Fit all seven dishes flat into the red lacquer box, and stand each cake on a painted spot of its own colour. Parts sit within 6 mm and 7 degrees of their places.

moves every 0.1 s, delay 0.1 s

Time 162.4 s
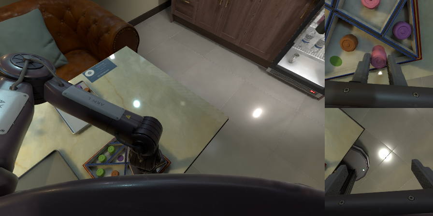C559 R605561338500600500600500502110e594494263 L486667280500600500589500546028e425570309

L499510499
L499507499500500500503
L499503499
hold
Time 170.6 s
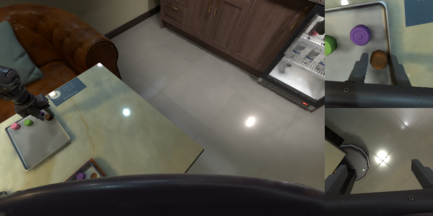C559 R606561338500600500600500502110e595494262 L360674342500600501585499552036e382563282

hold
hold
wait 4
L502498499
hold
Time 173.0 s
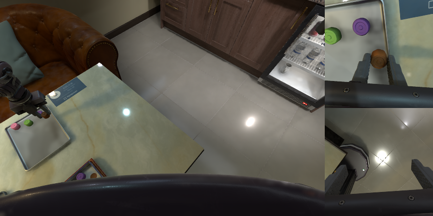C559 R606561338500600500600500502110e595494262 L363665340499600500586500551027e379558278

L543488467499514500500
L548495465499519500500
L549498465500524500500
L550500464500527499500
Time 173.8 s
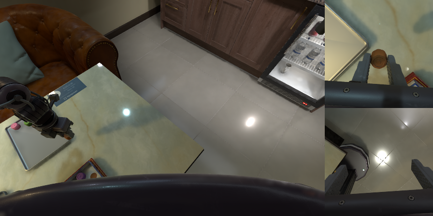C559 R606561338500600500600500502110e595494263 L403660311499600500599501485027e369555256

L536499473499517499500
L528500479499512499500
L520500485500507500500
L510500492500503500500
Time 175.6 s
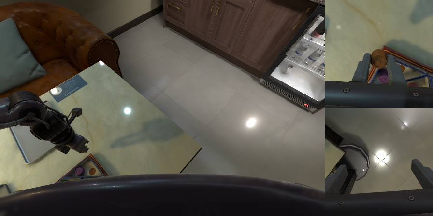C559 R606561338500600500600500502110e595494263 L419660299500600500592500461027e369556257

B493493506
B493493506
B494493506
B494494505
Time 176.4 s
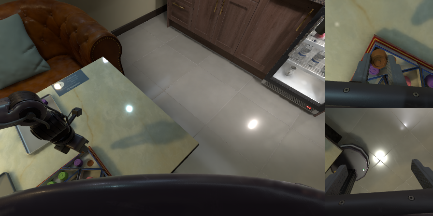C559 R606561339500600500600500502110e595494263 L419660299500600500592500461027e369556257

hold
B500499500
B499498501
B498498502
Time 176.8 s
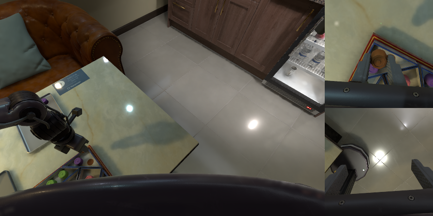C559 R606561339500600500600500502110e595494263 L419660299500600500592500461027e370556257

B496497503
B495495504
B494494505
B494493505
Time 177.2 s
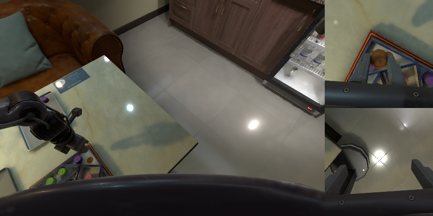C559 R606561338500600500600500502110e595494263 L419660299500600500592500461027e369556257

B493493506
B493493506
B494494505
B495494505
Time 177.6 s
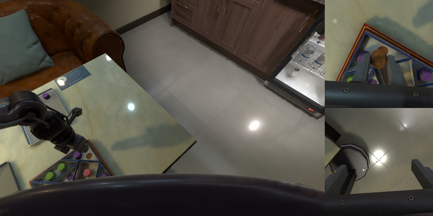C559 R606561338500600500600500502110e594494263 L419660299500600500592500461027e369556257

B495495504
B496496503
B498498502
hold
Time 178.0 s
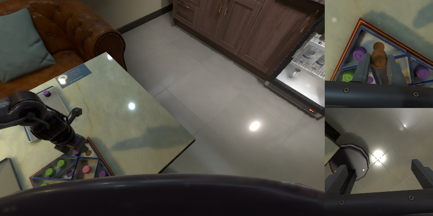C559 R606561339500600500600500502110e595494263 L419660299500600500592500461027e369556257

hold
L499509499
L499518499
L499521499
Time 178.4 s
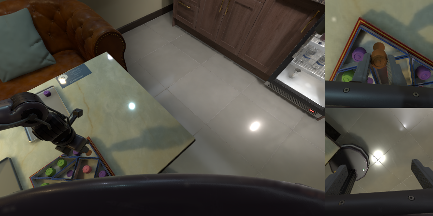C559 R606561339500600500600500502110e595494263 L419663299500600500592500461027e370556257

L500520499
L500517499
L500512499500500499503
L500506499
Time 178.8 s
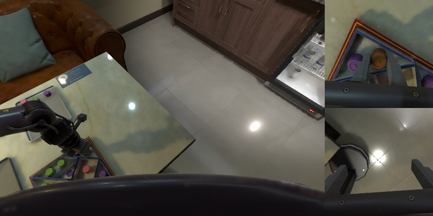C559 R606561338500600500600500502110e595494263 L418672299500600500592500461027e371558261

hold
hold
hold
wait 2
L500491500
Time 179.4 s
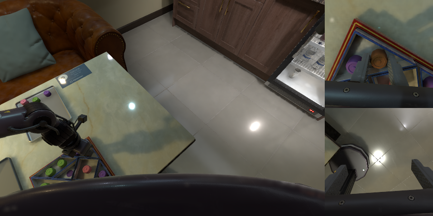C559 R606561338500600500600500502110e595494263 L418673299500600500592499461030e371559262

L499482500
L492476504
L482475511500498500505
L469481521500496500500
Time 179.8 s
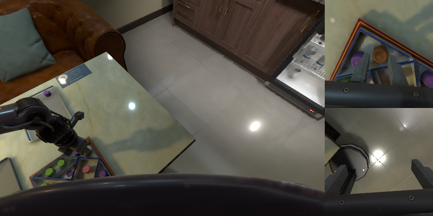C559 R606561338500600500600500502110e595494263 L417666300500600500592500461030e370557258

L458489529500495501500
L452495532500493501500
L451498533500491500500
L452499534500490500500
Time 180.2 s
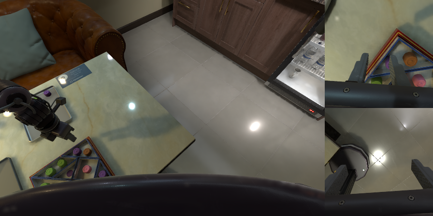C559 R606561339500600500600500502110e595494263 L400660312500600500595500469035e369555255

L451499533500490500500
L451499533501490500500
L451499533501490501500e510499529
L452500533500490501500
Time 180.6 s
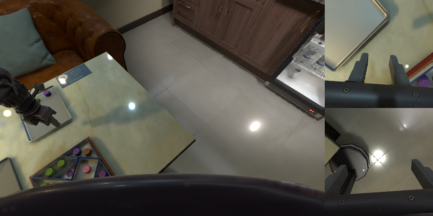C559 R606561338500600500600500502110e595494262 L378660327501600500599499484035e371556262

L452499533500490501500
L457499528500492501500
L463499523501494501500
L470499518501496501500
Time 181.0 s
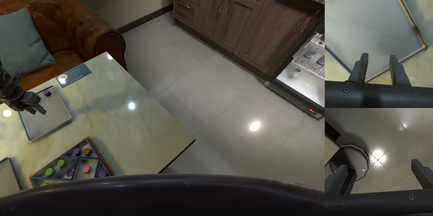C559 R606560338500600500600500502110e595494262 L357660341501600499600499498035e379557278

L478499513500497501500
L488498508
hold
L500498498501500501500
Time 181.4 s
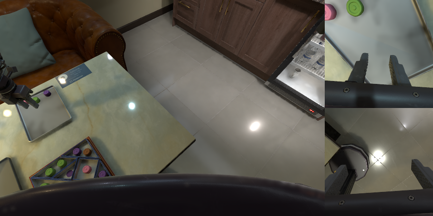C559 R606560338500600500600500502110e595494262 L347660348501600499600499502035e391565291

hold
hold
hold
hold
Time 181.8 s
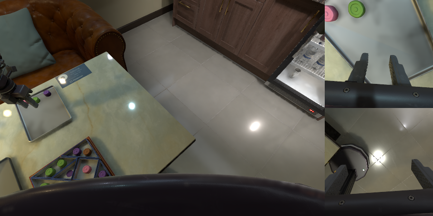C559 R606560338500600500600500502110e595494262 L347660348500600500600500502035e390564291

hold
L502499497
hold
hold
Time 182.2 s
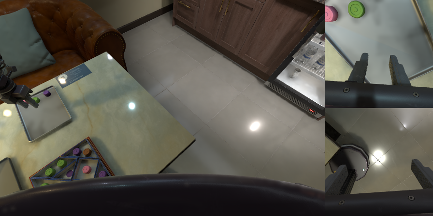C559 R606561338500600500600500502110e595494262 L347660348500600500600500502035e390564290

hold
hold
B502502498
B511510491
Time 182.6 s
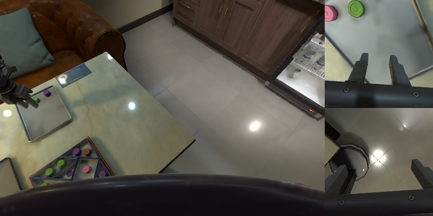C559 R606560338500600500600500502110e595494262 L347660348500600500600500502035e390564290

B522520483
B531528476
B533530474
B530527477
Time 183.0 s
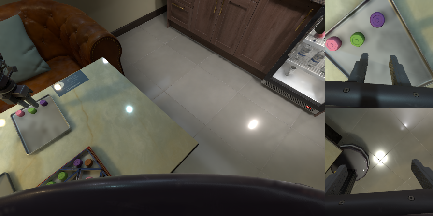C559 R605561339500600500600500502110e595494263 L347660349500600500600500502035e390565289

B520518485
hold
hold
hold
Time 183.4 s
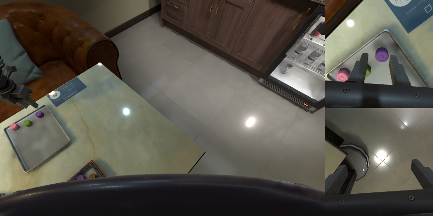C560 R607560337501600500600499502110e597494259 L348661347500600500600500502035e391563288

hold
hold
hold
hold
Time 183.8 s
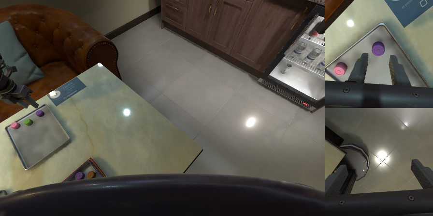C559 R605561339500600500600500502110e595494263 L347660348500600500600500502035e389564291

hold
hold
hold
L503509498
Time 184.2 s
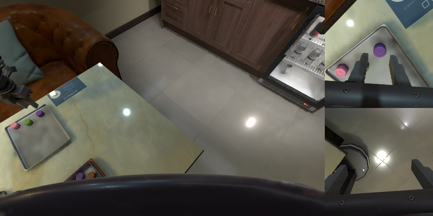C559 R606560338500600500600500502110e595494262 L347660348500600500600500502035e389564290

L503520498
L503524498
L503522497500500500495
L502517497
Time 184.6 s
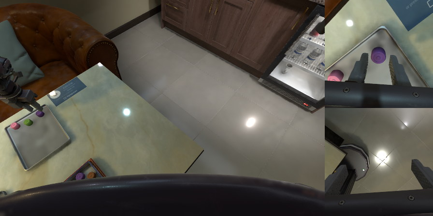C559 R606561338500600500600500502110e595494262 L348669348500600500600500502035e393570292

L501511497
L502505498
hold
hold
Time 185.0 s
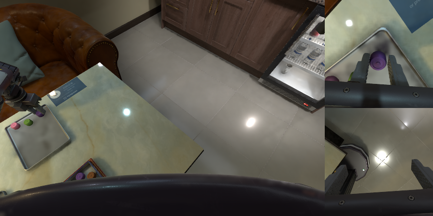C559 R606560338500600500600500502110e595494262 L348674348500600500600500502030e397576293

hold
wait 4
L501498498
hold
hold
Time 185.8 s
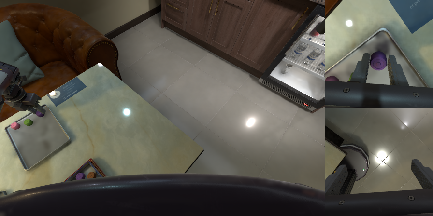C559 R606560338500600500600500502110e595494262 L348674348500600500600500502030e397576293

L502498497500500500497
hold
L501498498
hold
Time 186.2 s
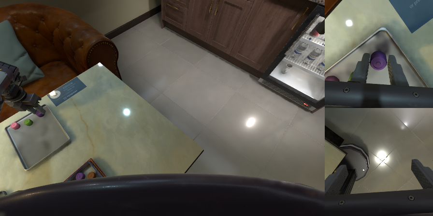C559 R606560338500600500600500502110e595494262 L348674348500600500600500502030e397576293

hold
hold
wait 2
L501489497501500501500
L502480495501499501500
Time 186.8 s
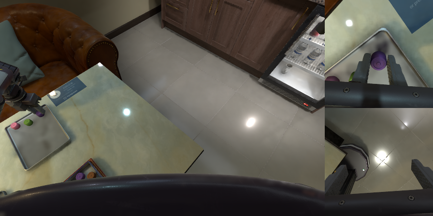C559 R606560338500600500600500502110e595494262 L348673348500600500600500502028e397576293

L507476489
L513476484500499499500
L517477480500497499500e470483464
L524486472499495500500e473494459
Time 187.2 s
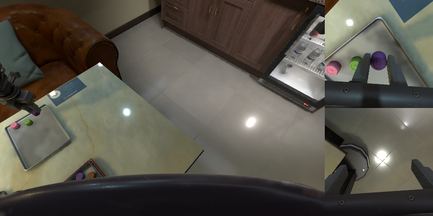C559 R606560338500600500600500502110e595494262 L351663343500600501600500505028e384564283

L529492467500494500500
L533495462500491500500
L538498456500486499500
L541500453500482499500
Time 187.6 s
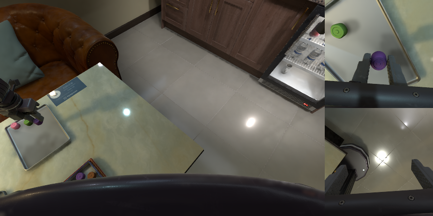C559 R606560338500600500600500502110e595494262 L363660328499600501598501517028e372560263

L542501451500481499500
L543500451500480499500
L542500451500480499500
L542501451499480499500
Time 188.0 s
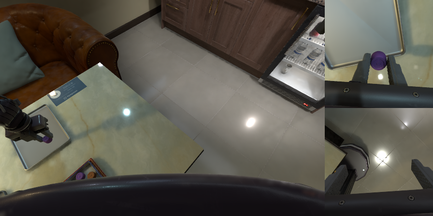C559 R606560338500600500600500502110e595494263 L381660307499600501589501546028e368557244

L541501451499481499500
L538500455500483499500
L534500460500486499500
L527500467500490500500
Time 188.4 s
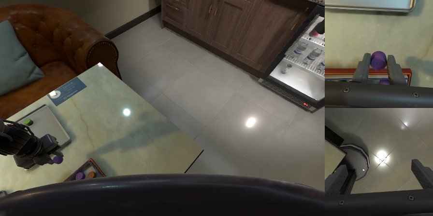C559 R606560339500600500600500502110e595494263 L398660287499600501573500569028e367552232

L520500475500494500500
L513500485500497499500
L505499493
hold
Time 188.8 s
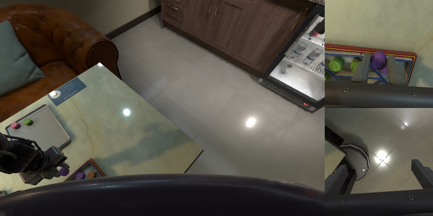C559 R606561339500600500600500502110e595494263 L406660278500600501567500574028e368550228

L500500500500500500500
L500500500
hold
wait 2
L499500500
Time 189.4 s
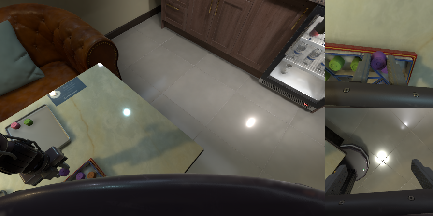C559 R606561339500600500600500502110e595494263 L406660278500600501567500574028e368550228

L498501501
hold
hold
hold
hold
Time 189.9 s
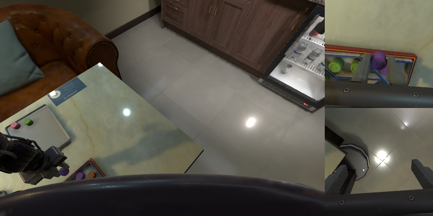C559 R606561339500600500600500502110e595494263 L405661278500600501567500574028e368550228

B499499501
B498498503
B496496504
B495495504
B494495504
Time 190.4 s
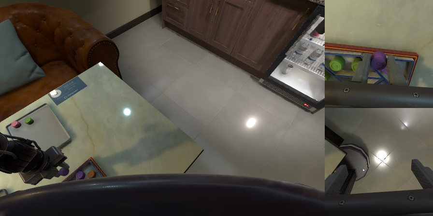C559 R606560339500600500600500502110e595494263 L405661278500600501567500574028e368550228

B494495505
B494494506
B493493507
B493493506
